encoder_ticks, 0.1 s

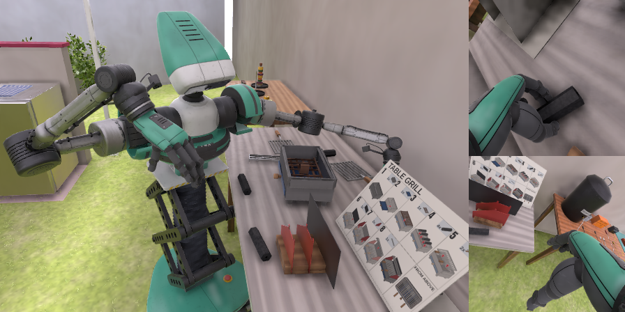R joints 110 73 -61 112 -76 89 -170, 433 -247 385, 1 0 -100, 82 58 1, 96, tips 15 -12 123, 21 106 124, 4 106 125, -13 107 122, -28 104 102. L joints 66 63 -51 35 98 -80 -82, 476 623 21, -16 17 -97, -68 70 24, 36, tips 15 -20 124, 24 -72 125, 6 -72 125, -10 -40 66, -21 -39 60. Torso joints 226. Base. Camera 958 -466 709, -73 52 -45, 57 82 2
3304,2877,1356,3322,1188,3057,109,96,15,-12,123,21,106,124,4,106,125,-13,107,122,-28,104,102,2801,2770,1465,2442,3158,1140,1115,36,15,-20,124,24,-72,125,6,-72,125,-10,-40,66,-21,-39,60,226,0,0,2048

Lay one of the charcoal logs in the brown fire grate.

3304,2877,1356,3322,1188,3057,109,96,15,-12,123,21,106,124,4,106,125,-13,107,122,-28,104,102,2802,2770,1465,2442,3158,1140,1115,29,15,-23,124,24,-67,125,6,-67,125,-10,-40,67,-21,-39,60,226,0,0,2048
